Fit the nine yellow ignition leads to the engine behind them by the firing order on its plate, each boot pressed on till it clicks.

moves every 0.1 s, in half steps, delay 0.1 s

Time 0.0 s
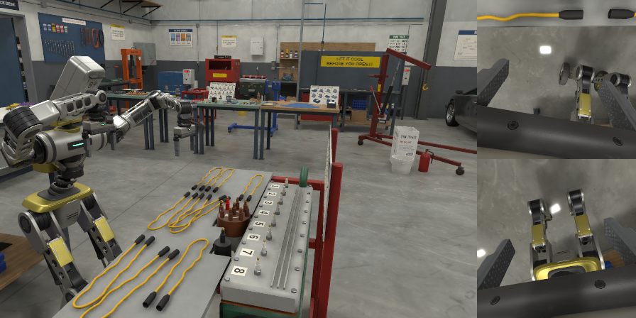C516 R367590573500600500453500411110e336548509 L438608645500600500454500411110e394552702

hold
R500496500 L500496500
R500486500e500486500 L500486500e500486500
R500472500e500470500 L500472500e500470500
R500460500e500460500 L500460500e500460500
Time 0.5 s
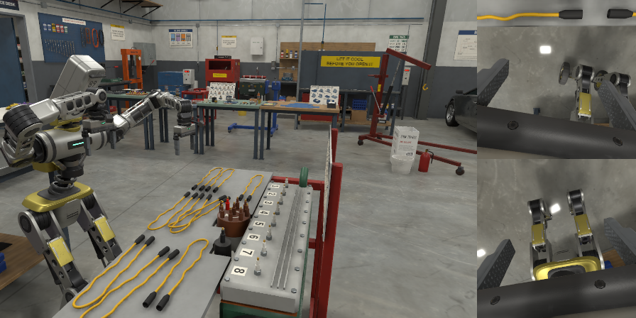C516 R367585573500600500453500411110e336545509 L438604645500600500454500411110e394549702

R500450500e499456502 L500450500e500456498
R500450500e499456502 L500450500e498456499
R500456500e500460500 L500456500e500460500
R500460500e502460500 L500460500e500460500
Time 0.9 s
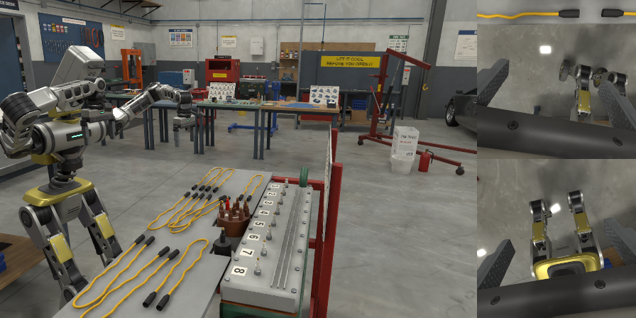C516 R367576573500600500453500412110e336535509 L438595645500600500453500411110e393540701

R500462500e500460500 L500462500e500458500
R500462500e500460500 L500462500e500460500
R500462500e500460500 L500460500e500462500
R500462500e500460500 L500462500e500462500
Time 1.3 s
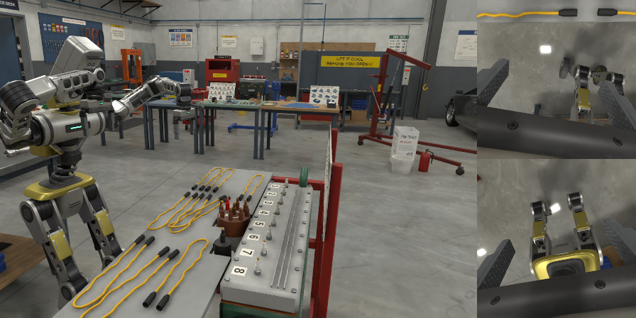C516 R367567573500600500453500412110e336527509 L438586645500600500453500411110e393531701

R500462500e500462500 L500462500e500462500
R500462500e500462500 L500462500e500462500
R500462500e500462500 L500462500e500462500
R500468500e501464498 L500468500e500462502
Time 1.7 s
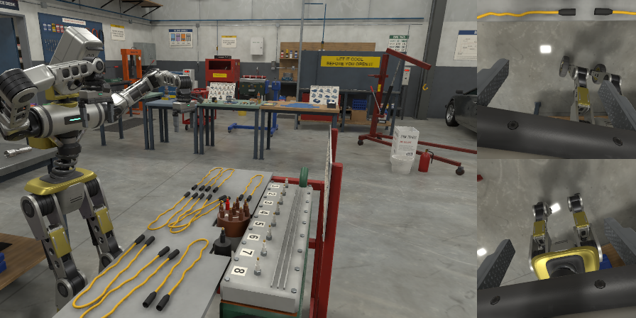C516 R367559573500600500453500412110e336518510 L438578645500600500454500411110e393522701

R500478500e501470498 L500478500e502468501
hold
R500498500
hold
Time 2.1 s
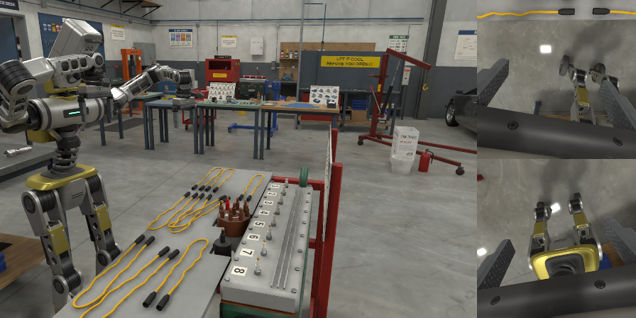C516 R367556573500600500453500411110e336514509 L438575645500600500453500411110e394519702

hold
hold
E497503
E482519
E460541
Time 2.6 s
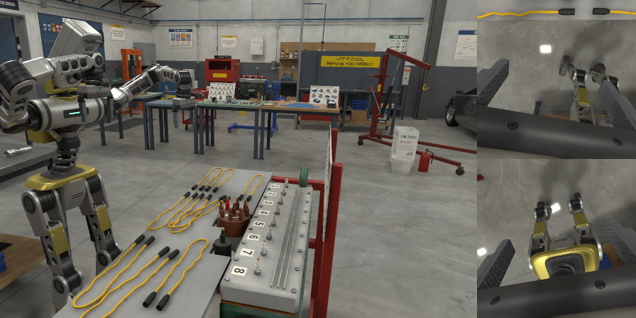C516 R367556573500600500453500412110e336514509 L438575645500600500453500411110e394519702

E445557
E448553
hold
hold
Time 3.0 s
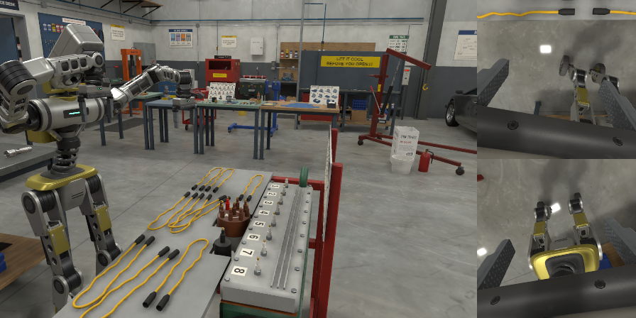C516 R367556573500600500453500412110e336514509 L438575645500600500453500411110e394519702

hold
hold
hold
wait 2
B503500502
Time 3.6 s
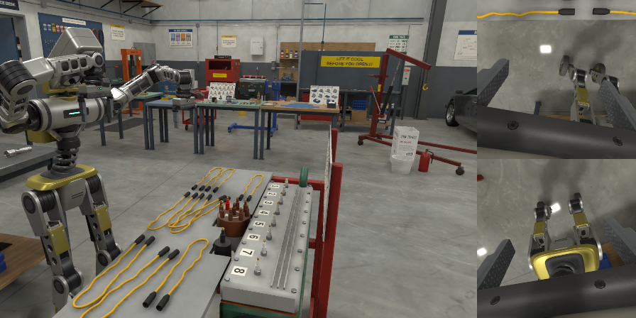C516 R367556573500600500453500412110e336514509 L438575645500600500453500411110e394519702

B515500508
B531500516
B544501522
B549501524
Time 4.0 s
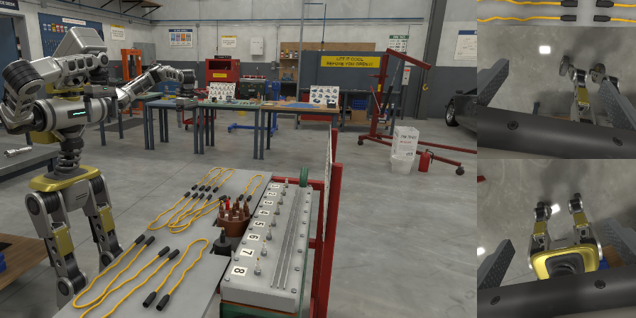C516 R379556570500600500457500410110e350514505 L447575645500600500457500410110e400519700

B545501523
B533501518
B517500509
B509500504
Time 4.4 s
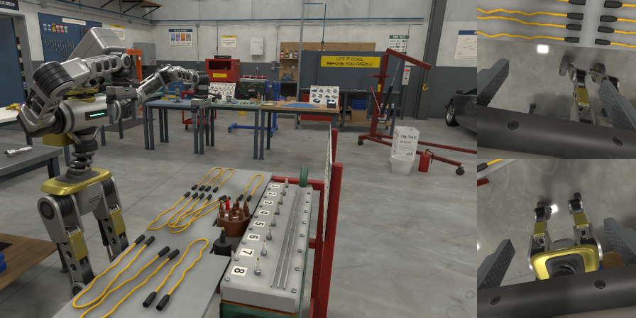C516 R396556567500600500462500408110e369514501 L459575646500600500462500407110e409519698

B514500505
B529501510
B543501515
B554501519
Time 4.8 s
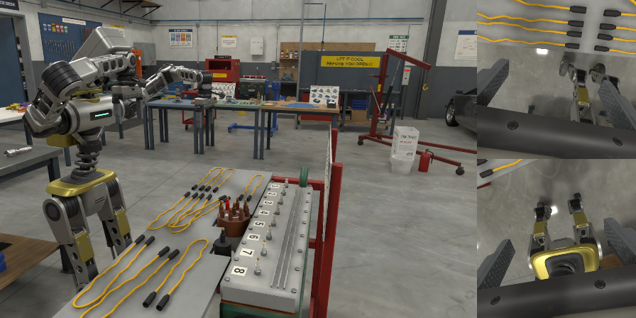C516 R406556565500600500465500406110e382514498 L467575645500600500465500406110e416519696

B559501520
B560501521
B557501520
B551500518
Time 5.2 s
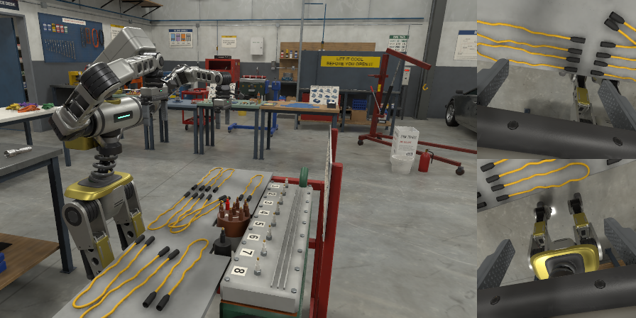C516 R432556560500600500470500404110e413514492 L489575644500600500470500404110e434519692

B540500514
B527500509
B512501504
hold
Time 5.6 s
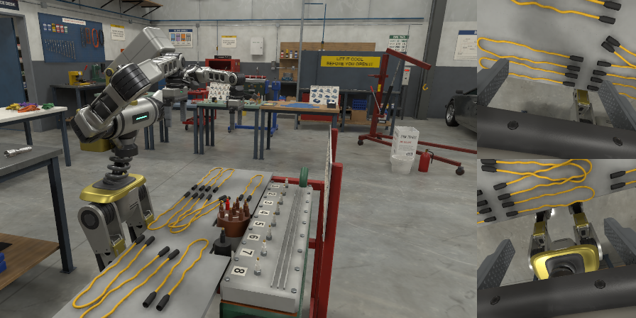C516 R446556559500600500473500404110e428514490 L500575644500600500473500404110e443519690

hold
hold
hold
hold
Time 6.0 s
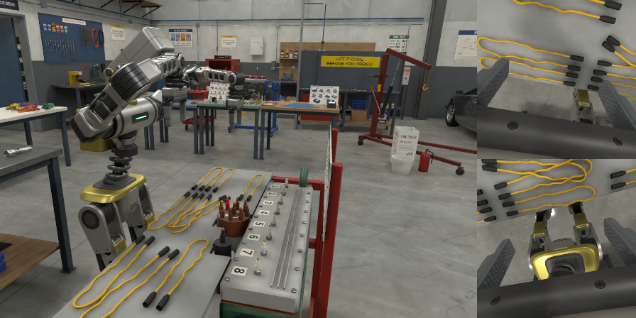C516 R445556559500600500473500404110e427514490 L499575644500600500473500404110e443519690

hold
hold
hold
L499500504500498500500
L499498511500494500500
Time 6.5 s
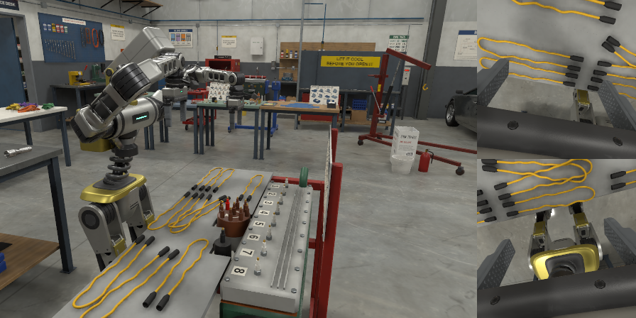C516 R445556559500600500473500404110e427514490 L499575645500600500474500403110e443519691

L499498517499490498500
L498498523501486498500e484498509
L495498528501484498500e482498509
L495498533499480498500e479504514
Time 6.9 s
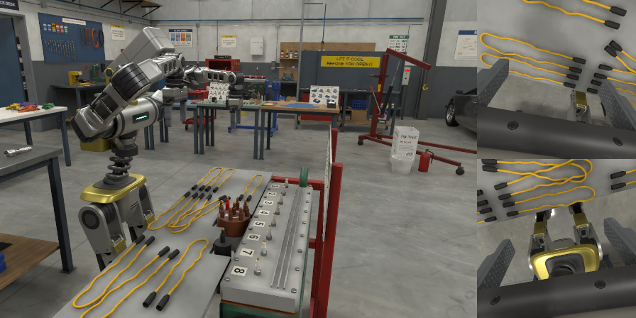C516 R445556559500600500473500404110e427514490 L498574650502600501483501401110e440519693

L494500537499476498500e478508517
L492502540499474498500e476508517
L489504541499472498500e472510518
L487506541498470501500e470514521
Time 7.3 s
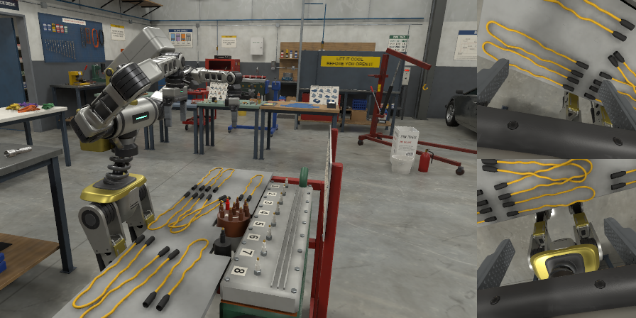C516 R445556559500600500473500404110e427514490 L496575658503600500503500400110e434521697

L487510541498470501500e472518520
L486514539496468499500e471524523
L483516536494466502500e471528523
L482520532494466502500e474530520
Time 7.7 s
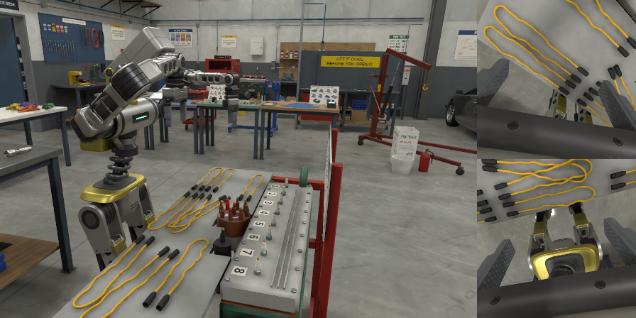C516 R445556559500600500473500404110e427514490 L493577666503600497526496404110e428526702

L483524528494468502500e476534519
L485528521493470504500e482536517
L485530513493470504500e487536514
L487532506493470506500e493540512
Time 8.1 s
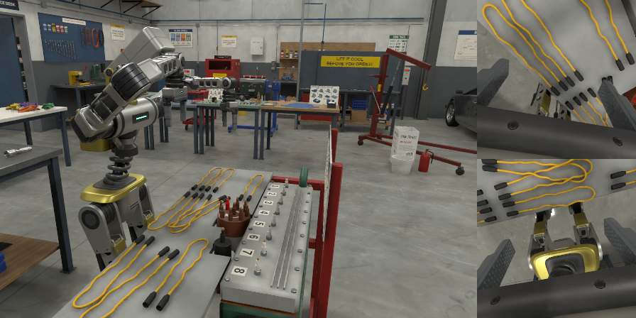C516 R445556559500600500473500404110e427514490 L490583671502600492549492413110e423534706

L489532497491472507500e497544511
L492534492491474507500e500542508
L494532485493478506500e506544507
L496530478495480505500e515540502
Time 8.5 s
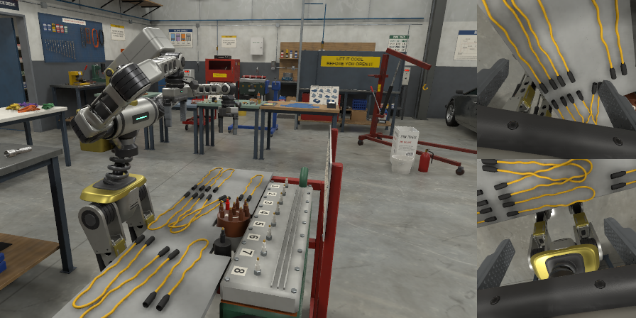C516 R445556559500600500473500404110e427514490 L488591669499599486565490425110e423544708

L501528473497482505500e515536502
L502526468498482507500e522534498
L503520468498484507500e526528497
L503516468499486504500e526522495
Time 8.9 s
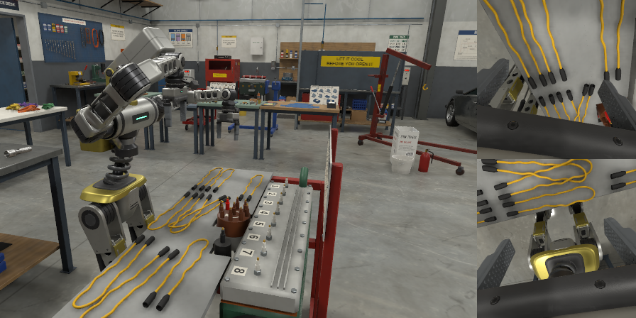C516 R445556559500600500473500404110e427515490 L488596662496599484576492435110e428551707

L505512467503488503500
L505510467505490503500
L508506469504490501500e526512491
Re500496500 L506504471504492501500e525500491
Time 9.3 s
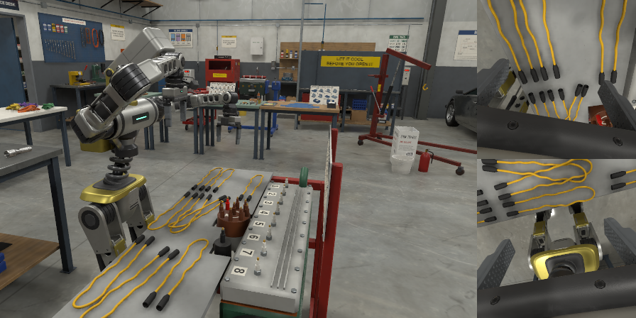C516 R445556559500600500473500404110e427514490 L489598656496599487580495441110e434555705

L506502476506492500500e524496489
Re498498501 L508498475508492500500e528494488
L509498479508492500500e524494489
Re498498501 L506496486508492498500e518492491
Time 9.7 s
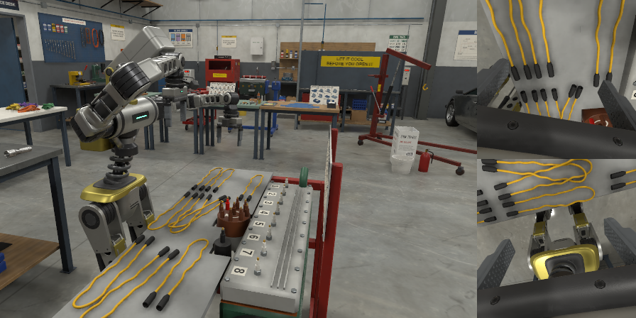C516 R445556559500600500473500404110e427514490 L491598651497600492584498445110e439554703

L504496486508494498500e516494489
L505494488507496496500e514492492
Re502506501 L504496493508496498500e512490492
L503496495506494498500
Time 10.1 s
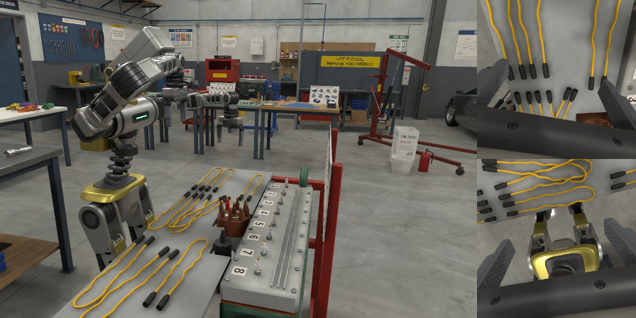C516 R445556559500600500473500404110e427514490 L492597649499600498586500449110e442552701

L503496495504496499500
L503498497504498499500
hold
hold
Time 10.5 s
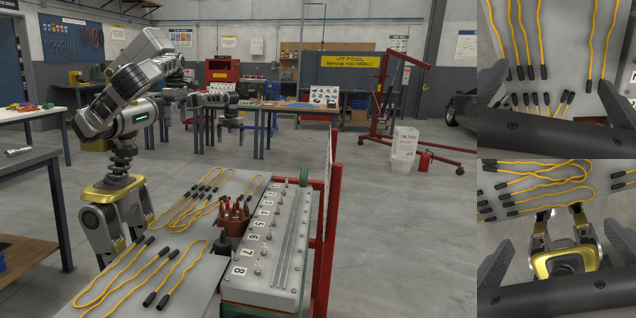C516 R445556559500600500473500404110e427514490 L492597648500600500587500451110e444551700

hold
R502514508501508504489
R505528517502518508471
R509538526503526512500 L500500500
R511546530506530515485
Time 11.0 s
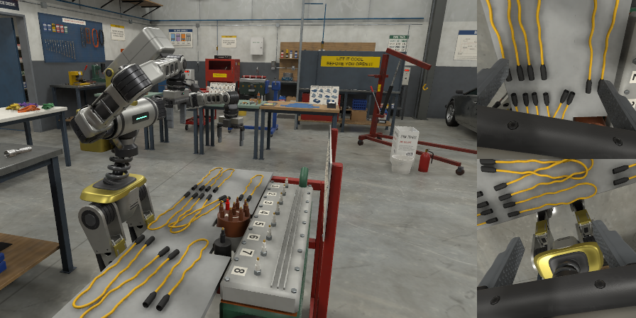C516 R445560561496600501465500406081e430516492 L492597648500600500587500451110e444551700

R511550532508532514500
R511550532508532514488
R511550532510532514500
R512550534510532512492e516522506
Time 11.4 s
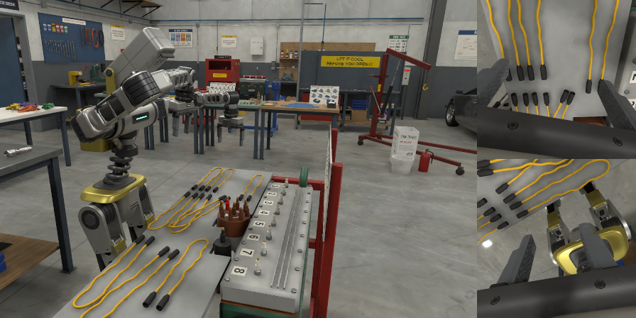C516 R448571568486599509444499417054e435522495 L492597648500600500587500451110e444551700

R511550532511532511500e514520504
R509548533511532511495e515526502
R509548533511532511500e515530500
R512550534513534509500 L499502496498500501496
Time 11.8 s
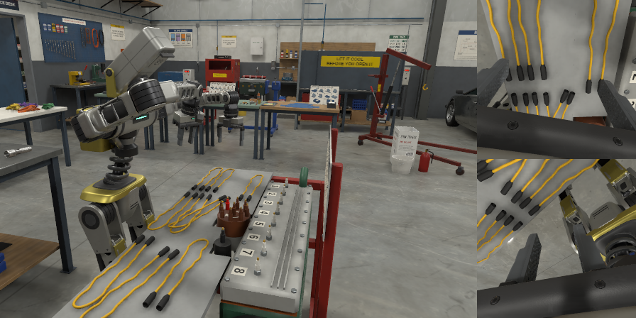C516 R450581576481596521425500433041e439527496 L492597648500600500587500451110e444551700

R512550534515534508500 L499514482492500502500
R511550532515532508500 L498528463485502506494
R513550532515532508500 L496538449480504512500
R512548534514532506503 L495542443479504514495
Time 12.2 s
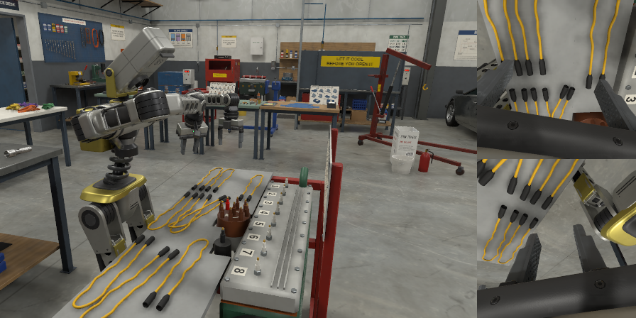C516 R453594584482591537410500457041e441535495 L492602641495599491586500449100e446552699

R511548532516532504500 L495544443477502513500e520502484
R511548532516532504507 L495544443477502513495
R513550532516534504500 L496542441477504513500
R514550534516534504513 L496542441477504515494
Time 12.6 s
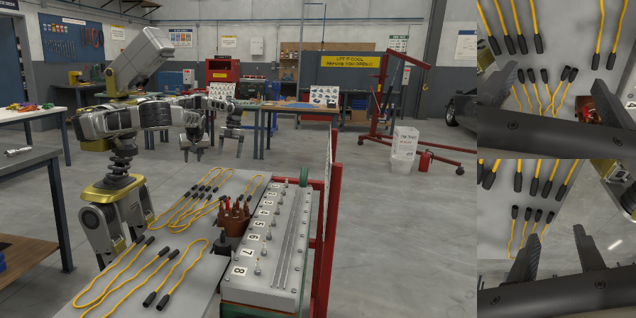C516 R455603590488586549403500477041e443541495 L491610630486596476585500448090e451553696

R514550534517532501500e508510514 L495542443477504513500
R512550534516532500508e510502520 L495544443477504513495
R513548532516534498500e512500528 L495544443477502515500
R513548532516534500507e514512527 L496542443479502514495
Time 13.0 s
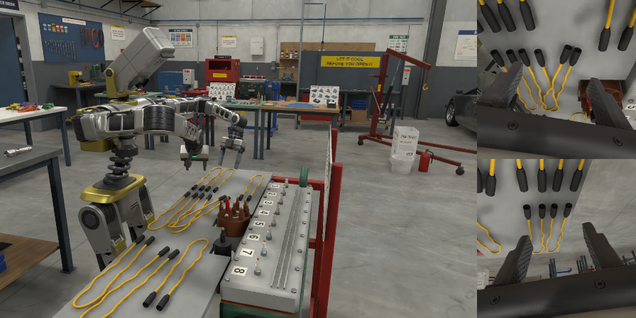C516 R458614597501580561400500501062e445542500 L490620617475589461584500445079e457558691

R510552528516530500500e511560509 L496540447478504512500
R508554527514526498500e504610493 L494538450480504512496e511516487
R510554520510520497500e495612491 L495534454482502511500e523528471
R509554510505512496500e492582494 L496530457485502513500
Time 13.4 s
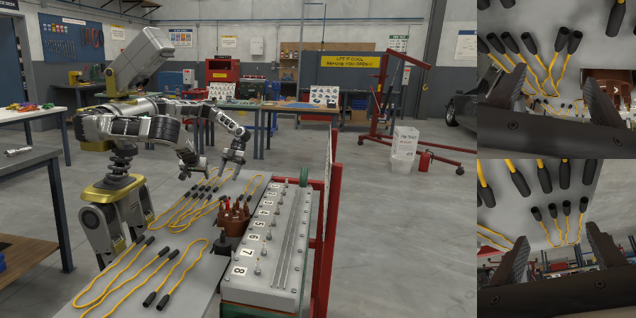C516 R460626604514573567402499522069e446560500 L489628606466579449583499444070e462564685

R505538503501506498500 L498520471490502507500
R500516500 L499508488
L499500498498500501500
hold
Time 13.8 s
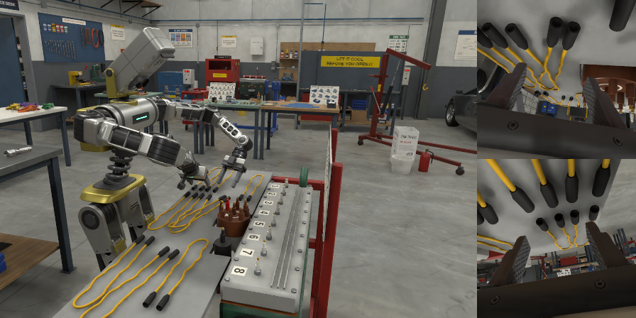C516 R460632604518572568403500526069e445566500 L488632601462574444582499443070e464567682

hold
R504520505504498499479 L496524495503500497488
R508540512508496498460 L493548490505498496480
R506552515510496499500 L492558488505498496500
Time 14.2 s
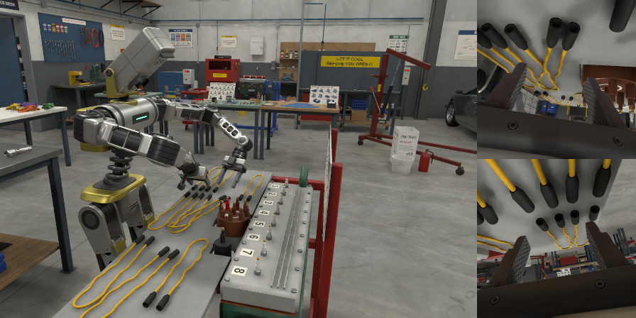C516 R461635605518570569403500525045e445570501 L488635600462575445582500443053e465569681

R506548513510496497497 L495554491503498497500
R502540508 L496546495
R501530502 L499534498502498499500
R500522500 L500518500
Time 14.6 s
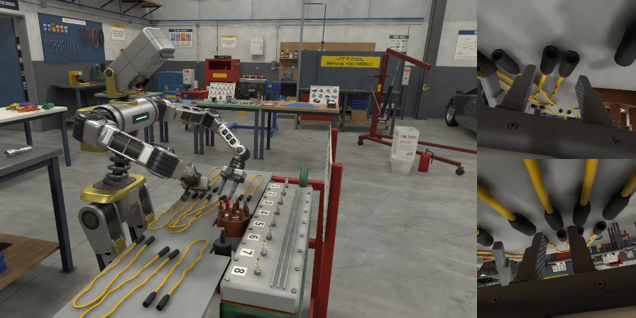C516 R462644607517566573403500522027e443578503 L487646599464576446583500444050e466573678

R500518500500500500492
R499512502
R496504501
Re502494501
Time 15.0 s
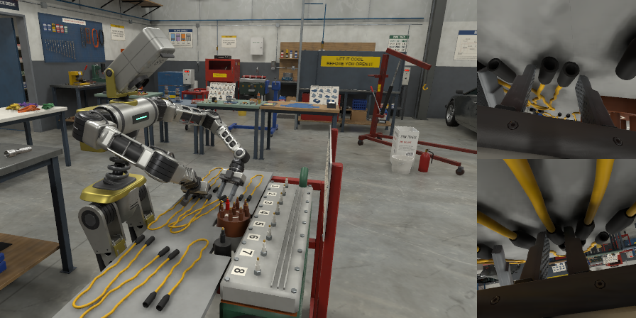C516 R462648608517566573403500522019e442580503 L487648599464577447583500444050e465573678

R500500500500500500481 L501500502500500500480
hold
R500500500 L500500500
hold
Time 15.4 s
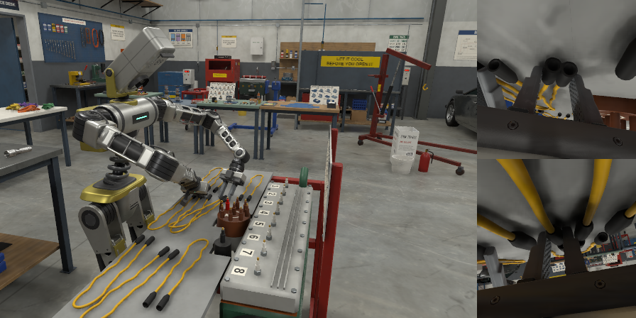C516 R462648608517566573403500522016e443579503 L487648599464577447583500444033e465573678

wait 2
Re495510495
Re485528490
Re475540486
Re472546487
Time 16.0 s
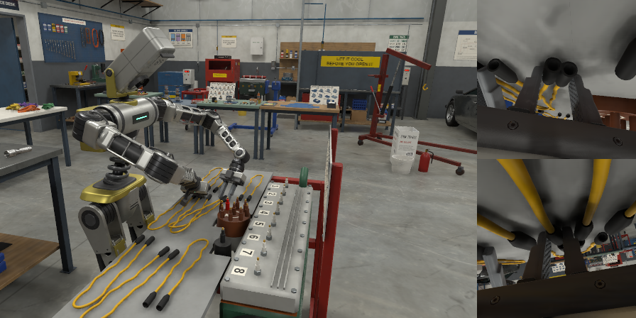C516 R461648608517566573403500522016e440584502 L487647599464577447583500444033e465573678

Re468550488
Re464552491
R500496500e463550494
R499476498e479524491
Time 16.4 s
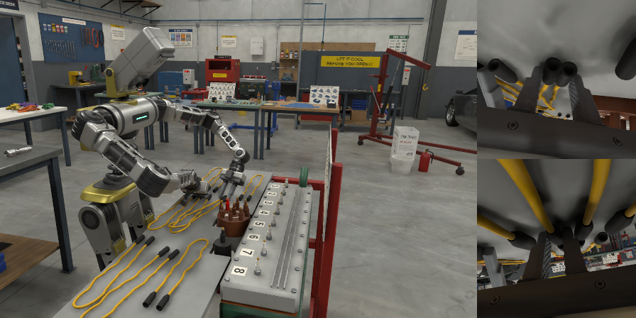C516 R462648608517566573402500522016e433595500 L487647599464577447583500444033e465573678

R498450494
R497430476502502499500
R495424452502504499500
R491426432502504501500
